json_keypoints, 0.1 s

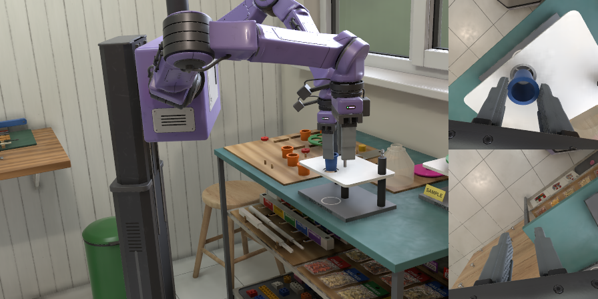R 455 -355 266, 0 0 -100, -6 100 0, 32. L 450 -33 160, 0 0 -100, 34 94 0, 41. Base. Camera 324 -1486 634, -11 95 -30, 99 10 -7
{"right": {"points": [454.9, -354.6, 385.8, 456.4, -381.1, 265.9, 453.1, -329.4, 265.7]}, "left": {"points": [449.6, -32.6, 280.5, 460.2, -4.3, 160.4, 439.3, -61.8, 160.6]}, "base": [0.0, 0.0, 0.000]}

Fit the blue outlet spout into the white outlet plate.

{"right": {"points": [455.0, -354.5, 385.9, 456.5, -381.0, 266.1, 453.2, -329.3, 265.8]}, "left": {"points": [449.3, -32.5, 263.3, 458.3, -9.0, 143.2, 440.8, -57.0, 143.4]}}
